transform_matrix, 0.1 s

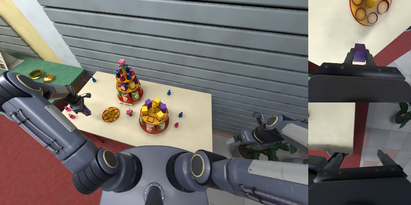R 177 -438 221, 0 0 -100, -7 -100 0, 110. L 428 493 103, 0 0 -100, -94 -35 0, 33. Base. Head 0 56. Camera 43 1 794, 56 0 -83, 0 -100 0
right matrix: 0.997 -0.071 -0.003 0.177 -0.071 -0.997 0.000 -0.438 -0.003 0.000 -1.000 0.221; gripper: 0.110
left matrix: 0.347 -0.938 0.004 0.428 -0.938 -0.347 -0.001 0.493 0.003 -0.003 -1.000 0.103; gripper: 0.033
base: 0.000 0.000 0.000
head: 0.000 0.979

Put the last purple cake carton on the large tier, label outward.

right matrix: 0.997 -0.071 -0.002 0.177 -0.071 -0.997 0.001 -0.438 -0.002 -0.001 -1.000 0.221
left matrix: 0.395 -0.919 -0.006 0.425 -0.919 -0.395 -0.002 0.466 -0.001 0.006 -1.000 0.126; gripper: 0.030
head: -0.001 0.978
